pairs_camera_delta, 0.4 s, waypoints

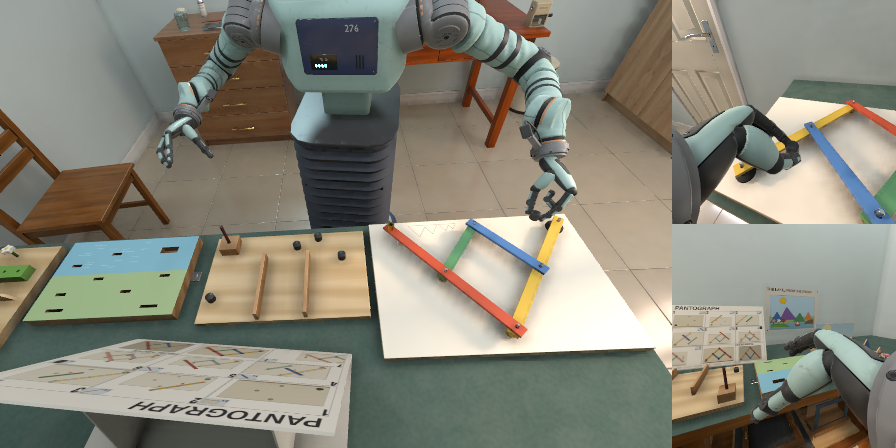R -347 -157 728, 49 87 -5, -64 31 -70, 81, tips 13 -10 103, 18 89 104, 3 90 105. L 414 -22 629, -43 84 32, -66 -54 52, 6, tips 13 -26 104, 13 -51 105, 5 -38 53. Base. Camera 1380, -7 -66 -75

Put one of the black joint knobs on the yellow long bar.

R: position x=+0 y=+0 z=+0 | L: position x=+74 y=-10 z=+21 rotation rx=-0.4 ry=-4.9 rz=-5.9 grip=-6 thumb thumb_x=+1 thumb_y=-8 thumb_z=-2 index index_x=+1 index_y=+8 index_z=-3 | base forward=+0 left=+0 turn_left=+0.0
